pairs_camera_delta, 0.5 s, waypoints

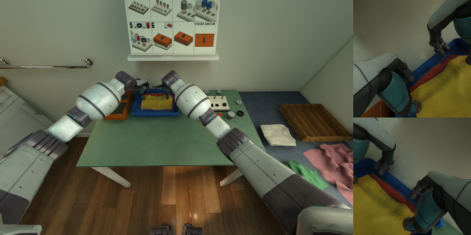R -73 -179 924, -2 52 86, -17 -85 50, 56, tips 21 20 153, 30 96 155, 6 96 154. L -230 -176 927, 2 52 86, -17 85 -51, 56, tips 22 -19 154, 30 -96 155, 6 -96 155. Base. Head 0 52. Camera 693, 0 -61 -79

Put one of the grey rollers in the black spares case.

R: position x=+4 y=-7 z=-17 rotation rx=+3.1 ry=-0.5 rz=+0.4 grip=-1 thumb thumb_x=+0 thumb_y=+0 thumb_z=+0 index index_x=+0 index_y=+0 index_z=+0 middle middle_x=+0 middle_y=+0 middle_z=+1 | L: position x=-2 y=-5 z=-19 rotation rx=+3.2 ry=+0.4 rz=-0.3 thumb thumb_x=+0 thumb_y=+0 thumb_z=+0 index index_x=+0 index_y=+0 index_z=+0 middle middle_x=+0 middle_y=+1 middle_z=+0 | base forward=+0 left=+0 turn_left=+0.0
